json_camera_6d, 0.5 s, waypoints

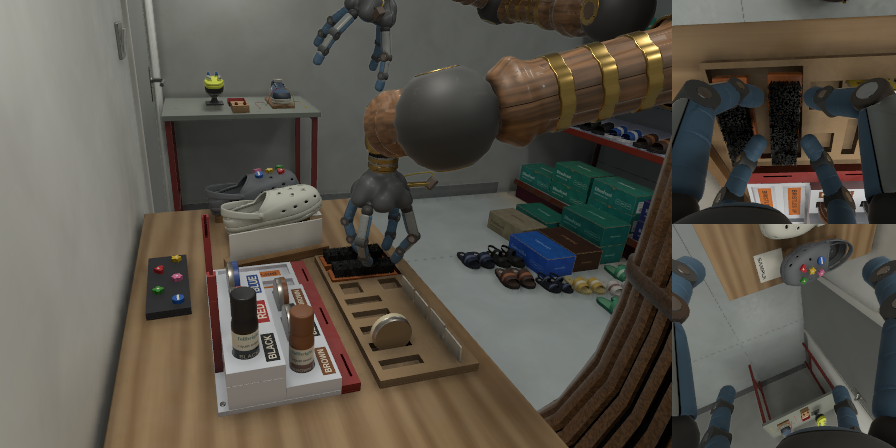R 30 -397 1190, -40 76 51, -67 -62 41, 195, tips 0 -110 179, 109 0 179, 0 109 179, -109 0 179. L 88 55 1031, -2 91 41, 86 23 -46, 65, tips 0 42 179, 43 0 179, 0 -43 179, -42 0 179. Camera 531, 3 -91 -40
{"right": {"position": [0.030, -0.397, 1.190], "rotation": [-0.627, 0.180, -0.758, -0.669, -0.623, 0.405], "gripper": 0.195, "thumb": [0.000, -0.110, 0.179], "index": [0.109, 0.000, 0.179], "middle": [0.000, 0.109, 0.179], "ring": [-0.109, 0.000, 0.179]}, "left": {"position": [0.088, 0.055, 1.031], "rotation": [0.517, -0.335, 0.787, 0.855, 0.229, -0.464], "gripper": 0.065, "thumb": [0.000, 0.042, 0.179], "index": [0.043, 0.000, 0.179], "middle": [0.000, -0.043, 0.179], "ring": [-0.042, 0.000, 0.179]}}

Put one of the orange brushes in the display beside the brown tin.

{"right": {"position": [0.030, -0.397, 1.191], "rotation": [-0.627, 0.179, -0.758, -0.669, -0.623, 0.405], "gripper": 0.195, "thumb": [0.000, -0.110, 0.179], "index": [0.109, 0.000, 0.179], "middle": [0.000, 0.109, 0.179], "ring": [-0.109, 0.000, 0.179]}, "left": {"position": [0.084, 0.075, 1.039], "rotation": [0.518, -0.335, 0.787, 0.855, 0.230, -0.464], "gripper": 0.065, "thumb": [0.000, 0.041, 0.179], "index": [0.041, 0.000, 0.179], "middle": [0.000, -0.041, 0.179], "ring": [-0.041, 0.000, 0.179]}}
